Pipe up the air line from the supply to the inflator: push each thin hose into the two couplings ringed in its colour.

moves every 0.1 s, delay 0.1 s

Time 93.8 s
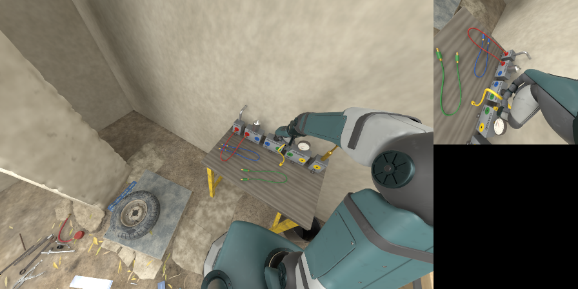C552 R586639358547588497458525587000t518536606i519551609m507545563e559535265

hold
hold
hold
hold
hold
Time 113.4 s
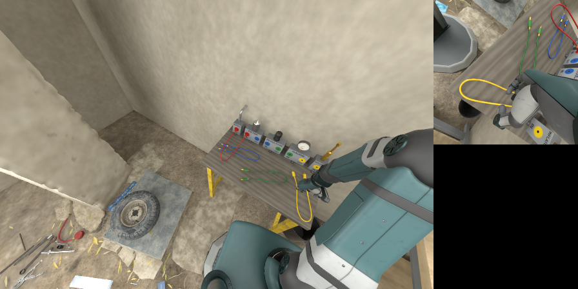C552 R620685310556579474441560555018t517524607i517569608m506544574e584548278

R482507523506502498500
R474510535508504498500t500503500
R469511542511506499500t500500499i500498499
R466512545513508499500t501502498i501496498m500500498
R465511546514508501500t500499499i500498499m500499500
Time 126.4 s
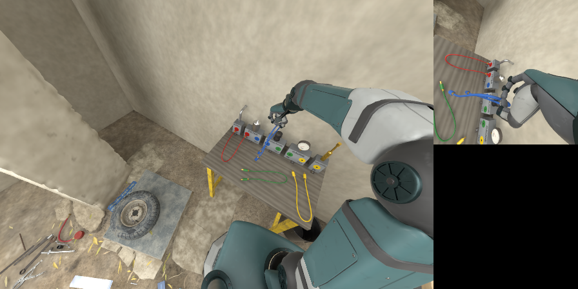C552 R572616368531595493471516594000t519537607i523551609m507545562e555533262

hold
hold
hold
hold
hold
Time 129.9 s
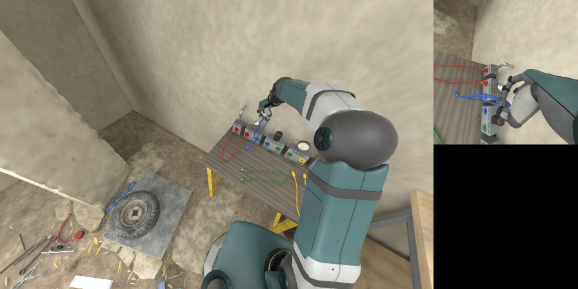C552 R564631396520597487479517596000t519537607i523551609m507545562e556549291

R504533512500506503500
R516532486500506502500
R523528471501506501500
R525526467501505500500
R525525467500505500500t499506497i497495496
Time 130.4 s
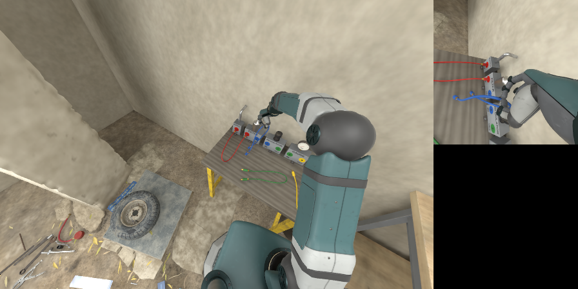C552 R571647391516598486489516598000t519537607i523551609m507545562e559551293

R526523466499506500500t499504498i497496497m500500501
R527521465500506500500
R527523465500506500500m500499502
R526525467500506500500
R525528469499506500500
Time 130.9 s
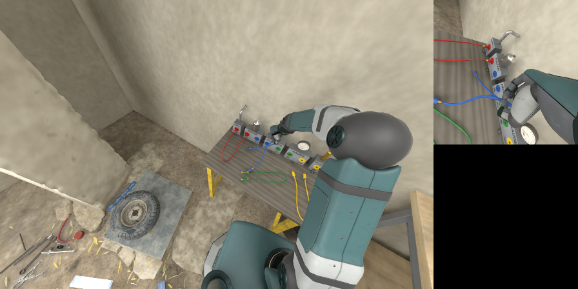C552 R584660373514598484500516599000t517537606i520552609m507544564e564547287

R524531471499506500500m500500501
R523533472500506500500
R521535474500506500500
R519537476500505500500
R518540479500505500500
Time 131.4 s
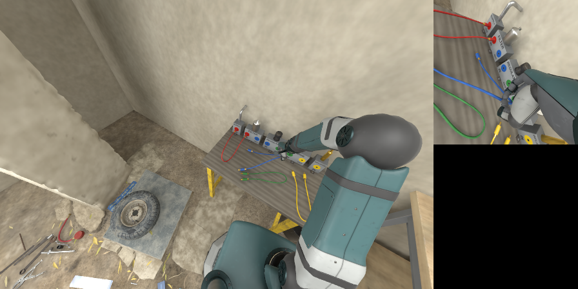C552 R594678358512598482510517598000t517537606i520552609m507544565e571551290

R516542481500504500500
R513542483500504500500
R512541485500503500500
R510539488500503500500
R508535491
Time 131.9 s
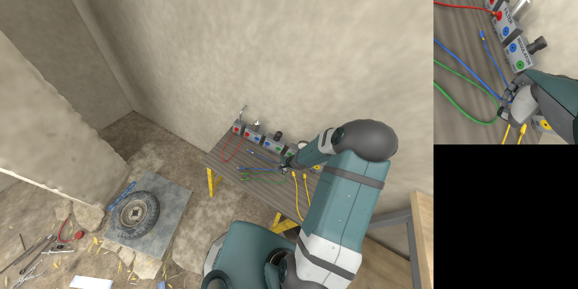C552 R601700350511598481517517597000t517537606i520552609m507544565e579562299

R505528494
R503521496500501500500
R502512497
hold
hold
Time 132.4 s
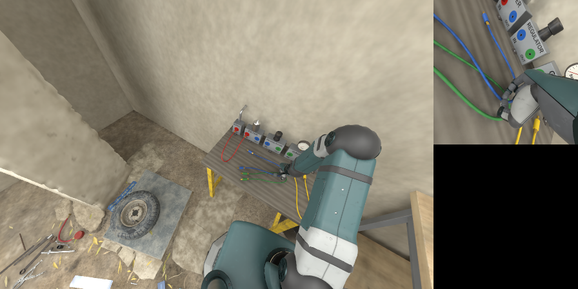C552 R602709348511598481519517597000t517537606i520552609m507544565e582570302

hold
hold
hold
Rt500501499i499499497m500500501
Rt500493501i498510499m500499505
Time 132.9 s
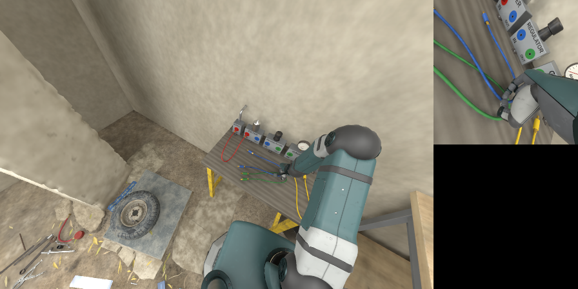C552 R602709348511598481519517597000t517537606i519552609m507544565e582569302

Rt499485501i497520499m500499508
Rt499484501i497521500
Rt499489500m499500505
Rt500495499
Ri500501500
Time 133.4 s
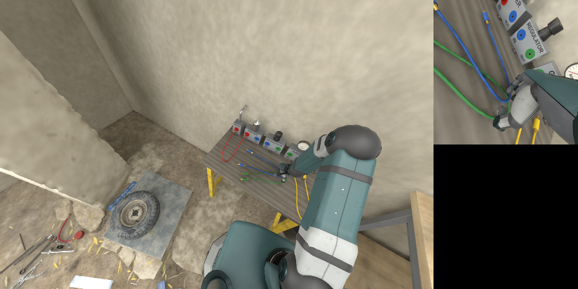C552 R602709348511598481519517597023t516520607i516574608m506543574e582569302

hold
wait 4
R500495501502503501500
R499488501504507502500
R497480503506512505500
R495475506508515507500
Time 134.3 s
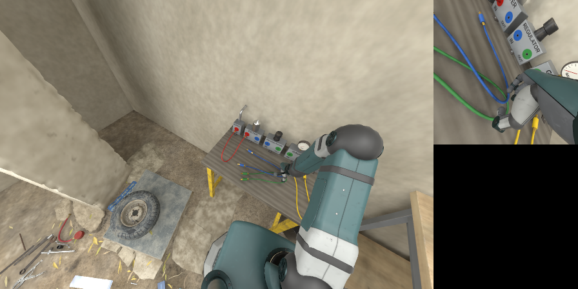C552 R602706348507598484525514596024t517520606i516574608m506543575e581566300

R487476517510516508500
R476481531512515510500
R469485540512515512500
R467486543512514513500
R469488538511512512500
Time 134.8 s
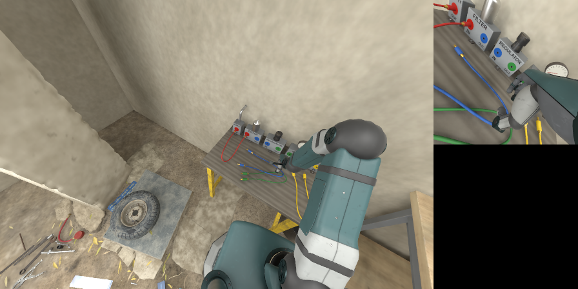C552 R591695363487599504550503587024t517520606i516574608m506543575e573562300

R474491531509509510500
R483495520506506507500
hold
hold
hold
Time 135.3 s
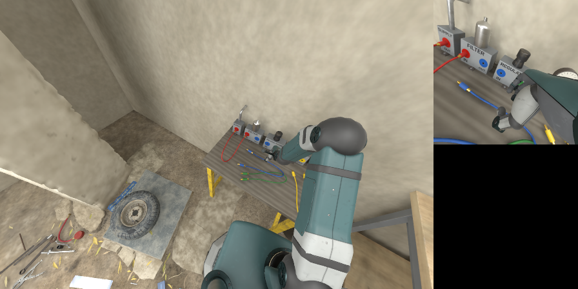C552 R582692375476596517560500580024t517520606i516574608m506543575e570563303

Ri500501501
Rt500497506i499505507
Rt501488514i498515515
Rt500477517i499525515
Rt499474511i500524508
Rt500480503
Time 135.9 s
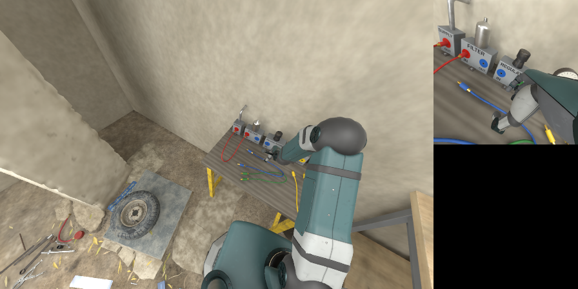C552 R582692375476596517559500580052t517503623i514597625m506543575e570563303

Rt499490499i501505499
Rt499496499
hold
R496503505501501501500t499508501i500491501
R484512519505504505500t499511501i499489501
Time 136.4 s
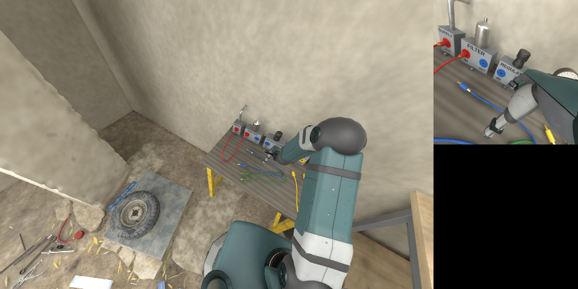C552 R582692375476596517559500580071t516488623i515605624m506543575e569564303

R473520532508506509500t500513501i500485501
R468524537510507512500t500512500i500487500
R471521533509507511500t500512500i500487500
R483513519505504507500t500512500i500487500
R494504506502501502500t500512500i500487500
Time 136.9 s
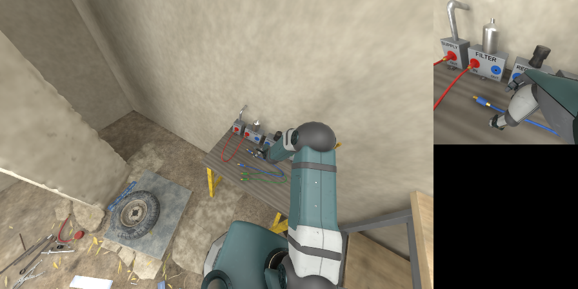C552 R568701391464587532567500574040t515508625i515583625m506543575e564578313

Rt500511500i500488500
Rt500509500i500495500
Rt500509500i500495500
Rt500499500
Rt500503499i500491499m500500498
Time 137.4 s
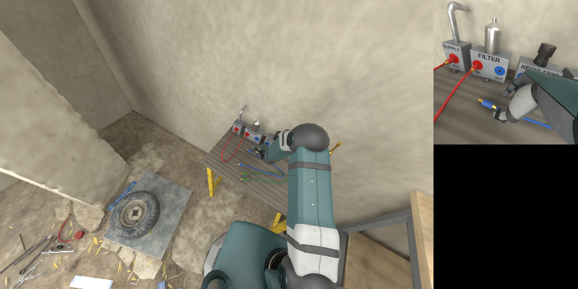C552 R568702391463587533567500574019t515523625i515570625m506543574e564578313

Ri500499500m500501500
Rt500508499i500496499m500500499
Rt500500501i500501500m500500501
Rt500503500i500495499m500500499
Rt500499500i500500501m500500501
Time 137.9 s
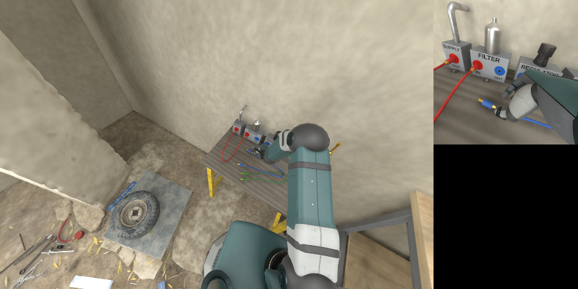C552 R568702391463587533567500574012t515526624i516564625m506543573e564578313

Ri500502501
hold
R498503502
R493510507500499500500
R489516510500498500500
R489517509500498500500
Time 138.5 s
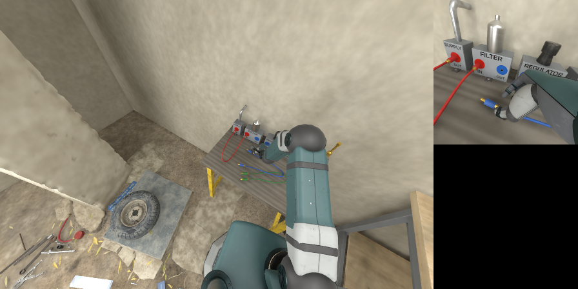C552 R565705394463587533566500575015t515525624i516567626m506543574e563582315

R491516507500498500500
R493513505
R495510504
R498506501i499501500
R499506500
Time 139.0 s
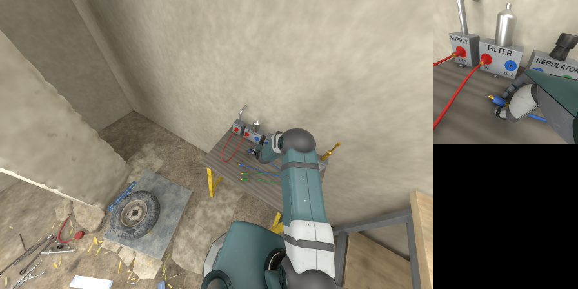C552 R562710397462587533565500576014t516526624i516567625m506543574e561587318

Rt499500501
hold
Rt499503501i500496500
Rt499504500
Rt499505500i500495500
Rt499505500i500495500
Rt499505500i500495500
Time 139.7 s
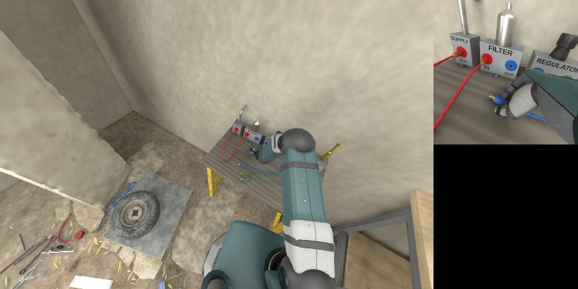C552 R562710397462587532565500576010t516529625i516564626m506543574e561587318

Rt499506500i501494500
Rt498507499i500493499
Rt498506499i500492499
Rt498503499i500496499
Rt499509497i501490497m500500499
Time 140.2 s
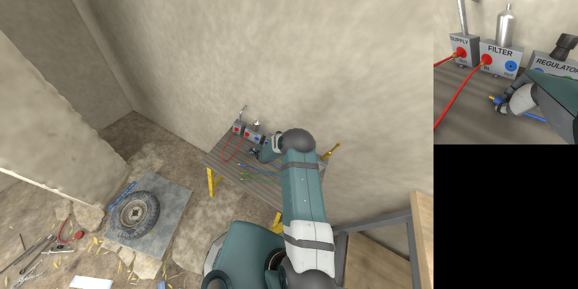C552 R562710397462586533565499576004t516532625i515560626m506543574e561587318

R499507498499500500500t500517494i503484494m500500497
Rt501522492i504479491
Rm500500497
Rm500500497
Rm500500497
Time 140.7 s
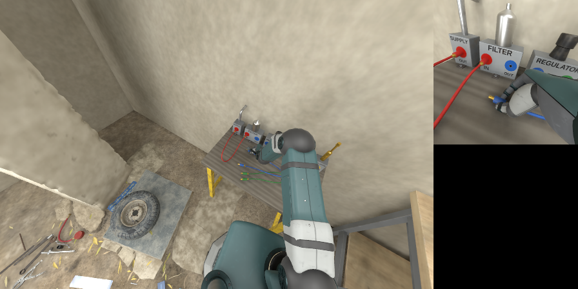C552 R562710397462586533565499576001t518535624i518559626m506543571e561587318

Rt500518493m500500497
hold
Ri501478491m500500497
R499502500
R499497500m500500497
R502490499499504504500
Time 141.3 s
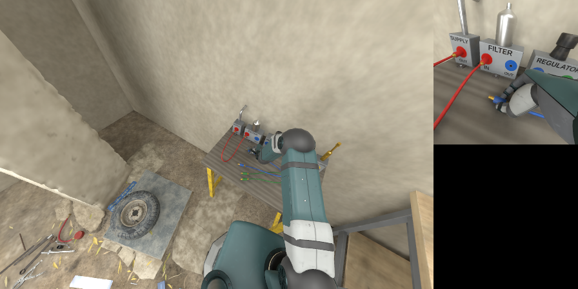C552 R562710397462587532565500576001t517535624i517559626m506543566e561587317

R507484498498513512500t502517495i502481493m500501498
R511483498497520518500t501511497i501487495m500501498
R513485498496523521500t501509498i500489497
R513489498496525521500m500501499
R513493497496526521500i501490497
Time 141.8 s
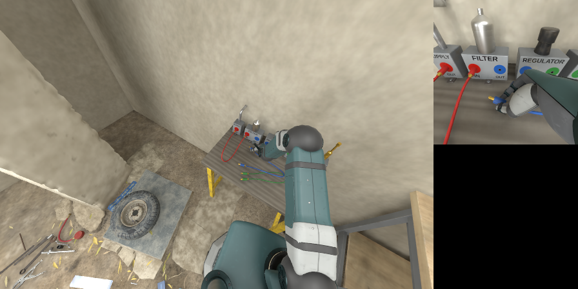C552 R566702396451576542581523554003t516533625i516559626m506545563e563580314

R514496497496526520500
R514498498496526520500
R514500498496527519500
R514501497496528519500
R514501497496528518500
